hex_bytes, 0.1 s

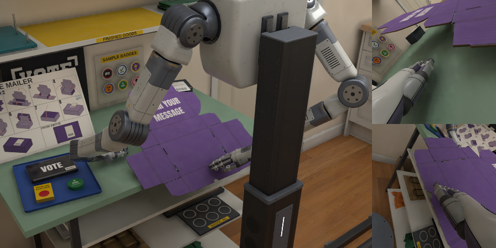R 198 986 1426, -12 99 2, -98 -12 14, 29, tips 55 104 74, 27 143 98, 4 154 102, -18 145 98, -40 121 88. L -285 979 1472, 13 96 24, -43 27 -86, 29, tips 55 -104 74, 27 -143 97, 5 -153 102, -18 -145 97, -40 -121 88. Base. Camera 1766, 0 47 88, 100 0 0

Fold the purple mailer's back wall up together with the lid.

800800800800800800B0A8008008008008008008008008008097FE7F380080080084C74184081781E82AB2D800800800800800800800800800800800800803812811800800800
